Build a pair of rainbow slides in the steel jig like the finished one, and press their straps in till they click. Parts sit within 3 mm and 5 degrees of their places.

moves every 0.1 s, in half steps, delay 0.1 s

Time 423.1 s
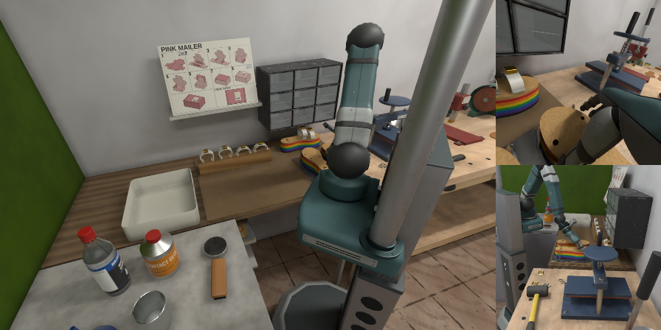C532 R599648511472589536579500562070t515489623i515605624m507542570e581521441

hold
hold
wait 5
R500498500
hold
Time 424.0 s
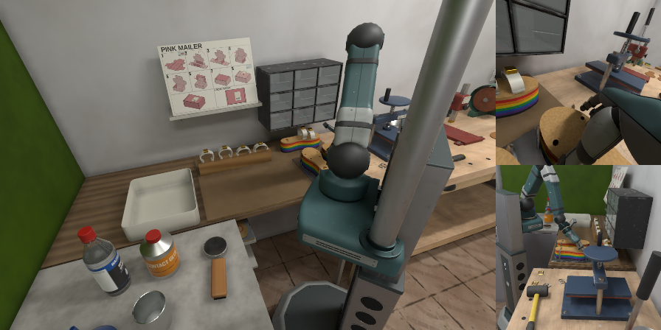C532 R599648511472589536579500562070t515489623i515605624m507543574e581521441

hold
hold
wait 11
R500484500t500504501i500496501
R494468499500498500500t500517501i500483501
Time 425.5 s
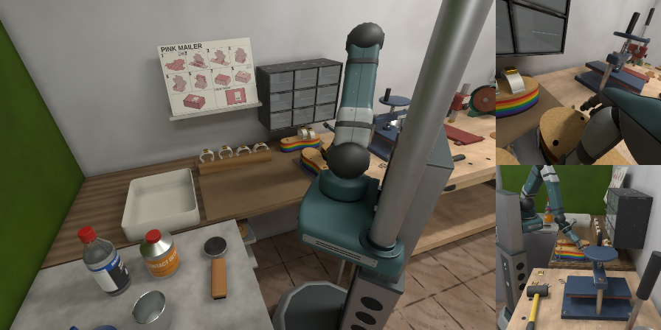C532 R599647512472589536579500562069t515489623i515604624m507543574e581520440

R458464498497484495500
R417468500493470491500t500512500i500488500
R391474503492460487500t500512500i500488500
R378476503492454487500t500514500i500487500
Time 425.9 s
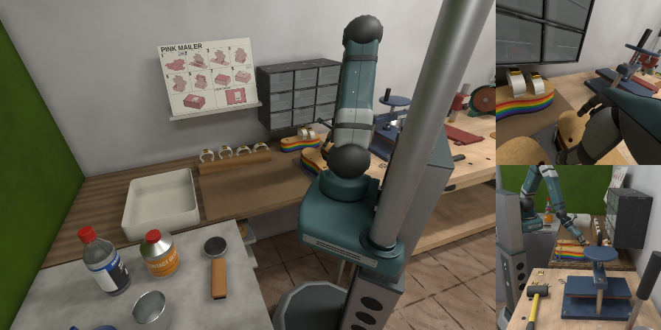C532 R585640511471592527566498575041t515508624i515584625m507543574e573515433

R372478502494452487500t500513500i500488500
R368478503494452487500t500510500i500495500
R366480507494450487500t500502500i500495500
R365480509496450485500t500502500
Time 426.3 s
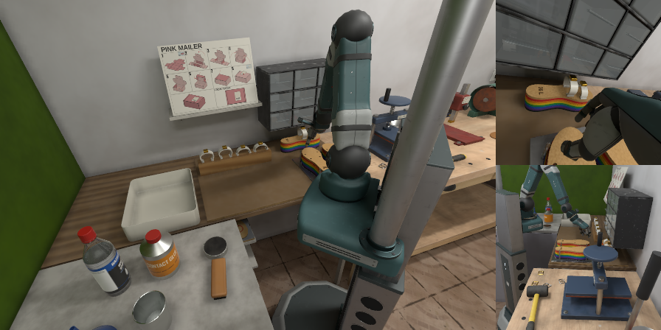C532 R559635511475596513536497593023t515521624i516573625m507543574e564513429

R367480511496450485500t500500499i500498500
R367480513496452485500t500507499i500493499m500500499
R368480520498454488500t500502500i500497500m499500500
R371482524498458488500t500508499i500492498m500500498
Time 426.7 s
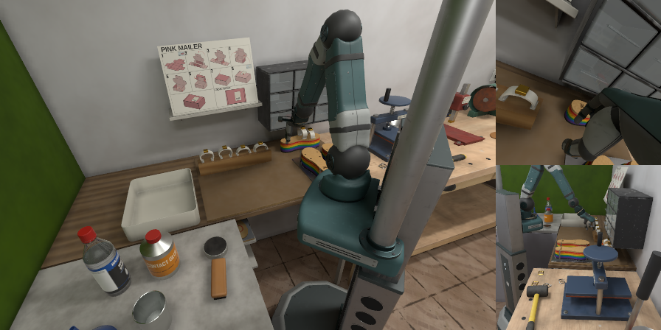C532 R533631514483598503501497600016t515524624i516567625m506543573e557513429

R378482531498462488500t500498501i500503501m500500501
R388482537497466490500
R408486535499472492500
R431490531501480494500
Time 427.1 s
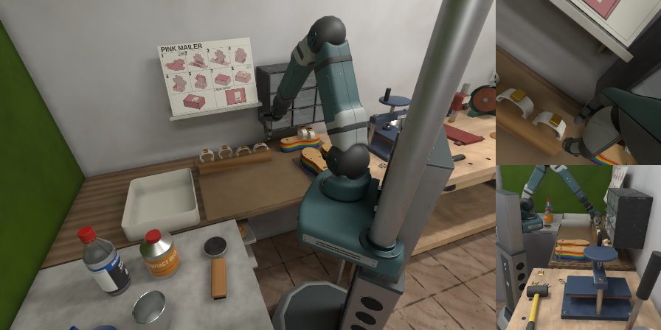C532 R512628521492600498476500597019t515523625i516570626m506543574e549516434

R461494517500490498500
hold
R496500499
R498500500500500500500
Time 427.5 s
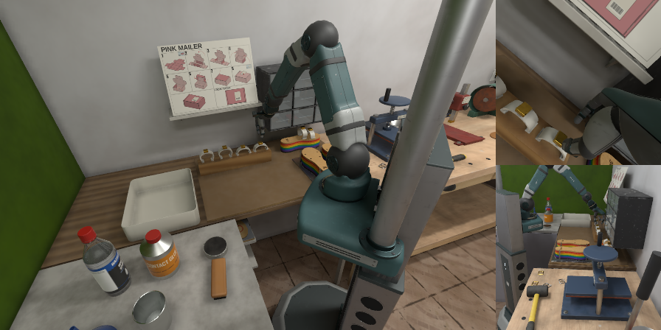C532 R507627523493600498472500596019t515523625i516570626m506543574e547518435

hold
hold
R500508500
R500518500
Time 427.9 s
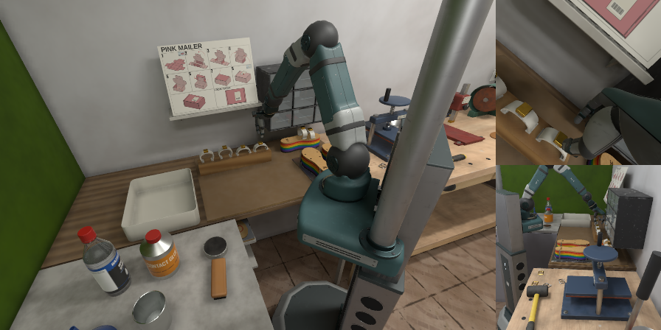C532 R507628523493600498472500596019t515523625i516570626m506543574e547518436

R500528502
R499532504
R500538502
R500538502
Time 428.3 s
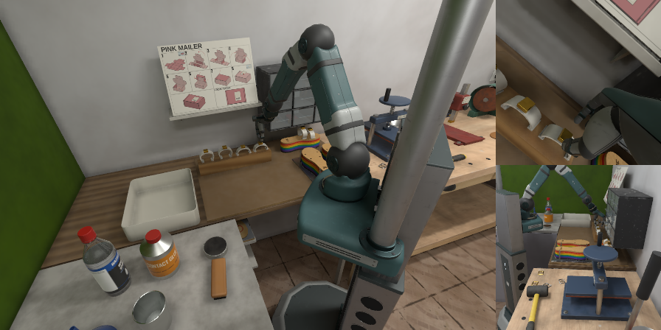C532 R506634524493600498472500596019t515523625i516570626m506543574e546521440

R500530500
R500518500
hold
hold
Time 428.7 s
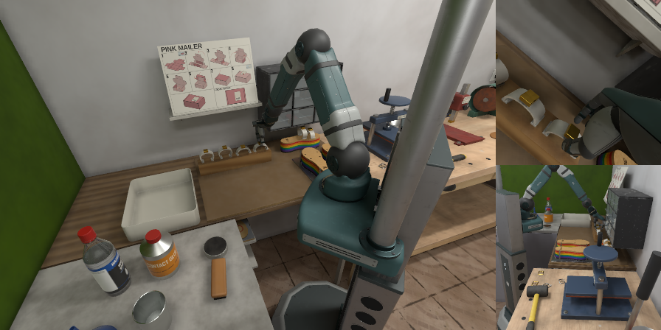C532 R506639524493600498472500596019t515523625i516570626m506543574e545523442

R500500500t500507500i500493500
hold
Rt500507499i500493499
Rt500503499
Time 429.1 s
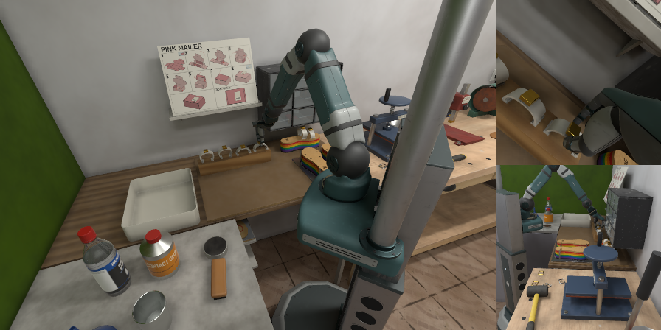C532 R506639524493600498472500596011t515528624i516564626m506543574e545523442

Rt500506498i500493498m500500498
Rm500500497
Rt500507498m500500497
Rm500500497
Rm500500497
Rt500506499
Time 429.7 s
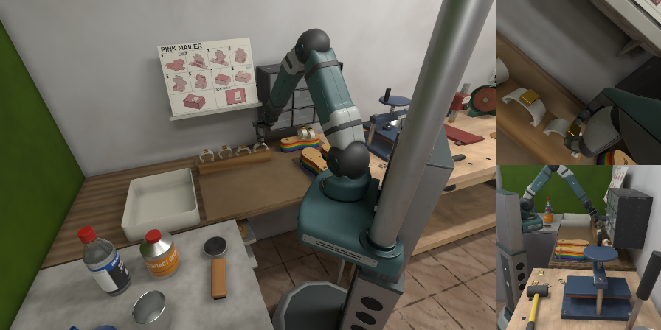C532 R506639524493600498472500596009t515529624i515563625m507544569e545523442

hold
R500498500
R500490500
R500480500t500507499i501494499
R500468500i501493498m500500499
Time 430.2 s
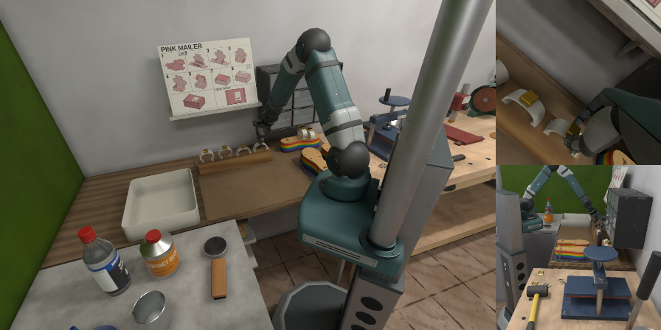C532 R506637524493600498472500596009t515529624i515563625m507544569e545522441

R500460500t500509498i501491498
R500458500t501510497i502490497m500500498
R500458500
R500456500t501512497i502488497m500501498
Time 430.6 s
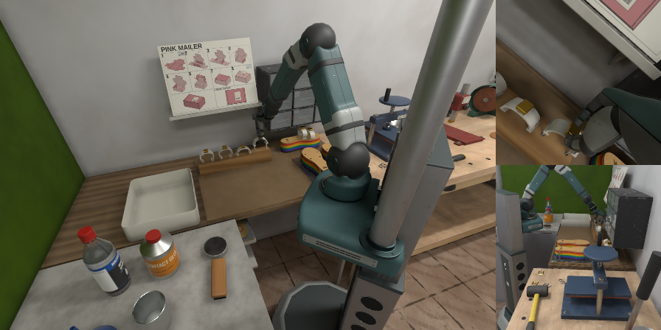C532 R506628524493600498472500596008t515530624i516562625m507544567e547518436

R504458499500502500500
R525464493502506502500t501514497i502487496m500501497
R552470487504510501500
R579478485504514501500
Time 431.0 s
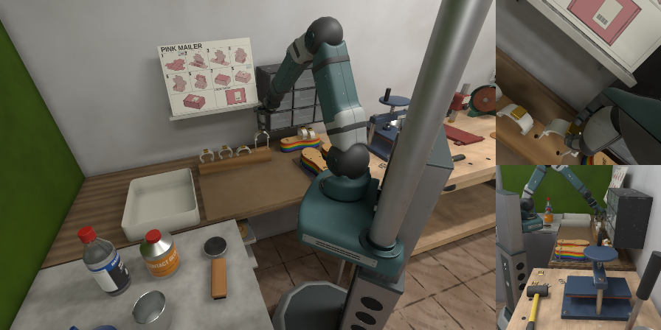C532 R512620522492600499476499597008t515530625i516562626m507545564e551514430

R597486488504518501500
R612494496504522501500
R625494504502526500500
R630494510500528500500
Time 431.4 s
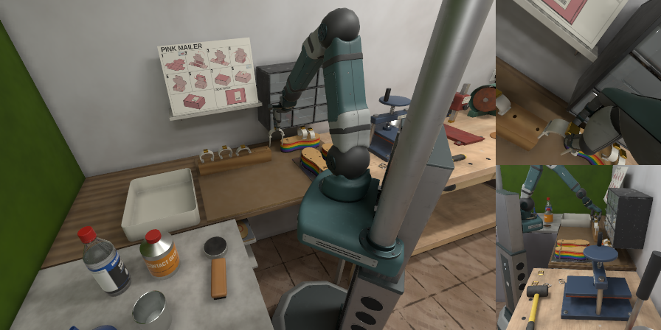C532 R534618521491600504491496600008t515530625i516562626m507545564e558511424

R633496517500528498500
R632496523500528498500
R634496525498528500500
R633498529498528500500
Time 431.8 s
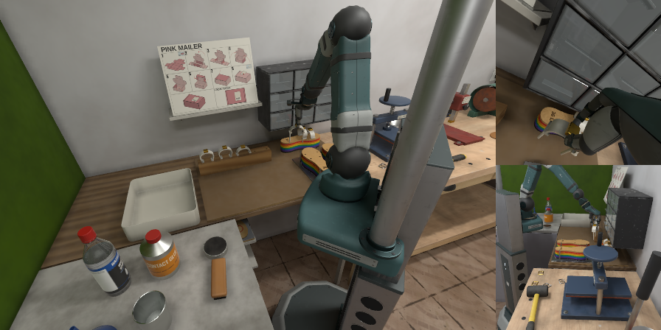C532 R560617525492600505512496599008t515530625i516562626m507545564e564511425

R633498531498528500500
R633498531498526500500t502514496m500500499
R633498531498526500500
R633498533496524499500
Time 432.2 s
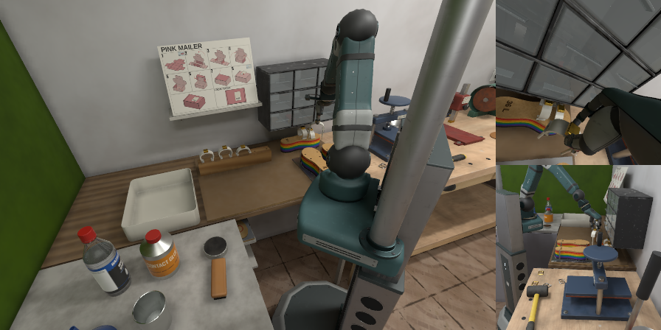C532 R587617532492600505531498595008t515530625i516562626m507545563e571514431

R632498535496522499500
R632500535498522500500
R627500532498522500500
R606500525498516500500
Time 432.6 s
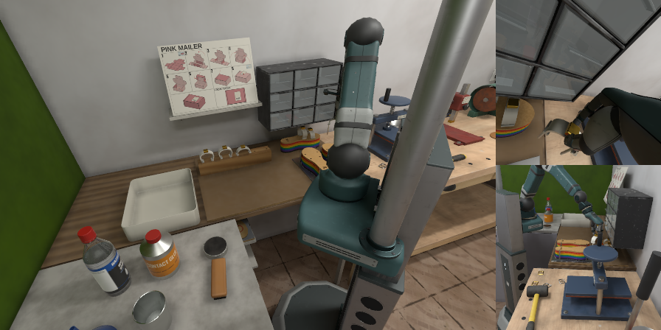C532 R613616539492600503546501589008t515530625i516562626m507545563e580520439

R576500519500512500500
R541500510
R516500502
hold
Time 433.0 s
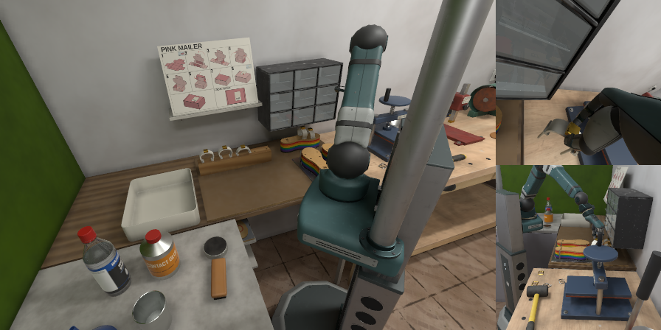C532 R624616542492600503551501586008t515530625i516562626m507545563e585523442

hold
B499500501
B493500508
Rt503514496 B482500520
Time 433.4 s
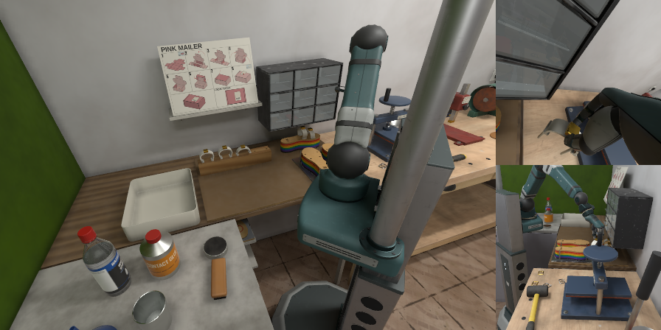C532 R622617542492600503549501587008t515530625i516562626m507545563e585523441

R502498498 B469499530
R505498497 B457499536
B447499546
R500500500 B441499556
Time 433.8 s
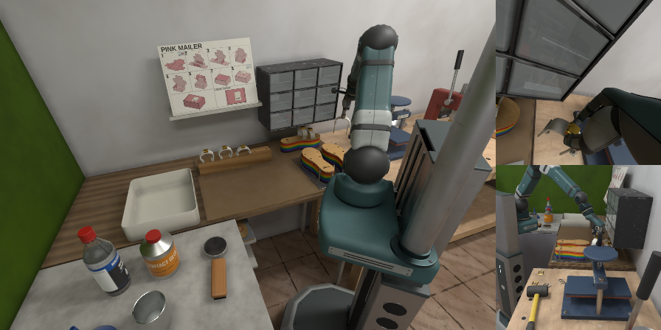C532 R616616539492600502537501593008t516530625i516562626m507545563e592523435

B438498563
R497500501 B436498567
R497500501 B438498567
B443498563
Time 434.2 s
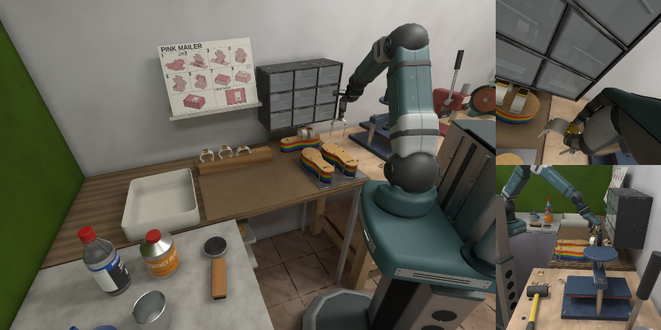C532 R609616533491600501518501598008t516530625i516562626m507545563e607523426

B450499556
R497500501 B460500545
B471500534
R497500500 B484501521
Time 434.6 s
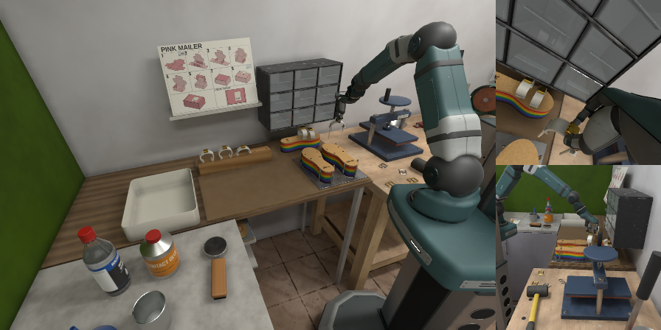C532 R605616528491600500504501600008t516530625i516562626m507545563e618523422

R497500500
R499500502
hold
R503500500
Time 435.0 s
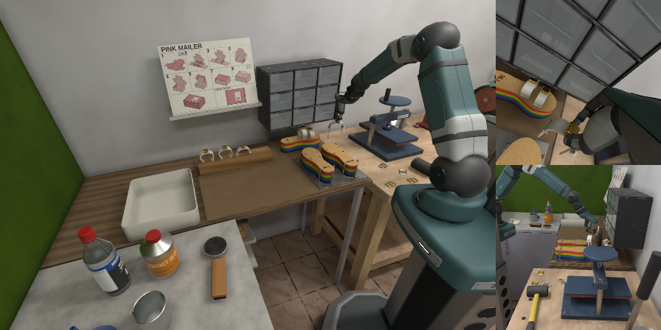C532 R604616528492600499503501600008t516530625i516562626m507545563e619523422

hold
hold
hold
hold
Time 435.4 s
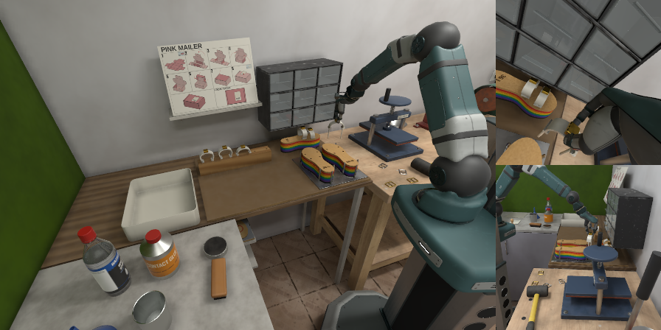C532 R604616528492600499503501600008t516530625i516562626m507545563e619523421

hold
R472496484500494500500 B500500500
R443494467498488499500
R415494450500480497500
R399496441500476497500
